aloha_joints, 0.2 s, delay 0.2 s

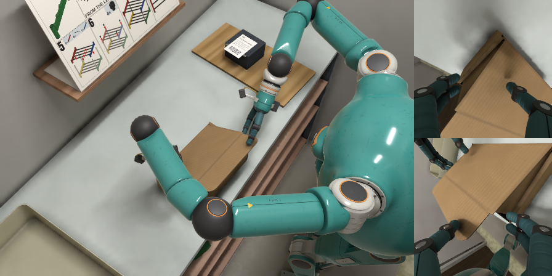R joints 101 66 -68 136 -97 45 -4, 376 26 160, 11 69 -71, 24 -71 -66, 82, tips 0 -50 145, 12 49 147, -12 49 147. L joints 114 63 -85 78 -63 96 -30, 528 220 139, -29 -10 -95, 35 -94 -1, 82, tips 0 50 145, 12 -48 147, -12 -49 147. Torso joints 408. Base. Camera 228 743 1195, 21 -53 -82, -93 -37 0
[1.990, 1.103, -1.478, 1.355, -1.096, 1.683, -0.524, 0.65, 0.000, 0.050, 0.145, 0.012, -0.048, 0.147, -0.012, -0.049, 0.147, 1.768, 1.157, -1.186, 2.368, -1.701, 0.791, -0.074, 0.65, 0.000, -0.050, 0.145, 0.012, 0.049, 0.147, -0.012, 0.049, 0.147, 0.408, 0.000, 0.000, 0.000]

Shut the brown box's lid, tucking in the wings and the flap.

[2.018, 1.071, -1.505, 1.390, -1.156, 1.699, -0.486, 0.65, 0.000, 0.050, 0.146, 0.012, -0.049, 0.147, -0.012, -0.049, 0.146, 1.768, 1.155, -1.187, 2.367, -1.703, 0.792, -0.074, 0.65, 0.000, -0.049, 0.146, 0.012, 0.049, 0.147, -0.012, 0.049, 0.147, 0.408, 0.000, 0.000, 0.000]
